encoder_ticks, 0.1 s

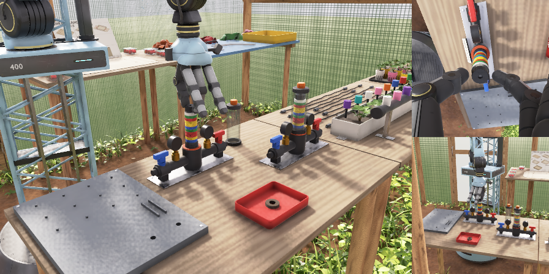R joints -29 34 6 107 -6 39 36, 588 356 183, 0 -1 -100, 100 6 0, 39, tips 0 -32 175, 30 119 162, 0 30 178, -30 123 159. Torso joints 521. Camera 1447 -20 459, -83 41 -37, 45 89 -2
1714,2437,2117,3268,1983,2492,2453,39,0,-32,175,30,119,162,0,30,178,-30,123,159,521

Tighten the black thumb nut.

1767,2441,2185,3269,1920,2496,2232,39,0,-33,175,30,124,158,0,31,178,-30,125,156,521
